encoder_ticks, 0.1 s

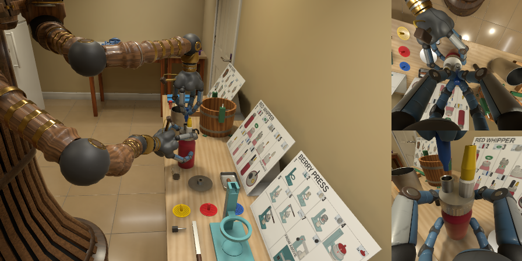R joints 27 71 -122 107 152 41 59, 670 176 128, 63 71 -32, 38 -64 -67, 96, tips 0 -59 178, 58 1 178, 4 57 178, -56 -6 178. L joints -54 89 90 106 -89 -91 -72, 669 197 277, 0 0 -100, -94 35 0, 13, tips 0 18 178, 15 0 178, 0 -15 178, -17 1 178. Torso joints 392. Base. Camera 725 -922 783, -1 88 -47, 100 4 6
2353,2853,655,3263,3778,2510,2717,96,0,-59,178,58,1,178,4,57,178,-56,-6,178,1431,3058,3071,3251,1039,1016,1227,13,0,18,178,15,0,178,0,-15,178,-17,1,178,392,0,0,2048

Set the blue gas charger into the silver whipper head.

2356,2848,655,3261,3767,2508,2718,81,2,-39,173,28,-18,167,-17,30,168,-30,17,168,1433,3058,3071,3251,1039,1016,1225,0,0,9,173,2,1,171,0,-1,170,-5,1,172,391,0,0,2048
